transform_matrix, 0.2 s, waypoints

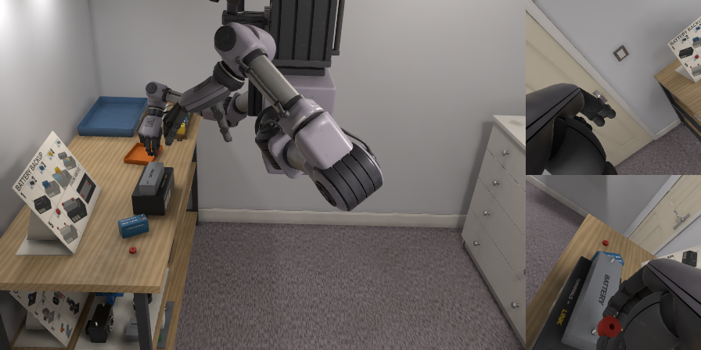R 487 -496 182, 0 -1 -100, 21 98 -1, 16, tips 15 31 124, 22 63 125, 5 61 124, -12 43 56, -28 40 51. L 220 311 643, 0 0 -100, -100 0 0, 96, tips 15 12 123, 26 -105 124, 5 -106 125, -16 -106 122, -40 -102 103. Base. Camera 111 1267 1099, -2 -87 -50, -100 1 4
right matrix: -0.979 0.205 -0.003 0.487 0.205 0.979 -0.008 -0.496 0.001 -0.008 -1.000 0.182; gripper: 0.016; thumb: 0.015 0.031 0.124; index: 0.022 0.063 0.125; middle: 0.005 0.061 0.124; ring: -0.012 0.043 0.056; little: -0.028 0.040 0.051
left matrix: 0.000 -1.000 0.000 0.220 -1.000 0.000 0.000 0.311 0.000 0.000 -1.000 0.643; gripper: 0.096; thumb: 0.015 0.012 0.123; index: 0.026 -0.105 0.124; middle: 0.005 -0.106 0.125; ring: -0.016 -0.106 0.122; little: -0.040 -0.102 0.103
base: 0.000 0.000 0.000

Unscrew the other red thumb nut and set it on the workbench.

right matrix: -0.617 0.787 0.003 0.476 0.787 0.617 0.005 -0.566 0.002 0.005 -1.000 0.142; gripper: 0.001; thumb: 0.018 0.052 0.116; index: 0.021 0.049 0.120; middle: 0.005 0.053 0.121; ring: -0.011 0.042 0.057; little: -0.027 0.040 0.051
left matrix: 0.000 -1.000 0.000 0.220 -1.000 0.000 0.001 0.311 -0.001 0.000 -1.000 0.643
base: 0.000 0.000 0.001
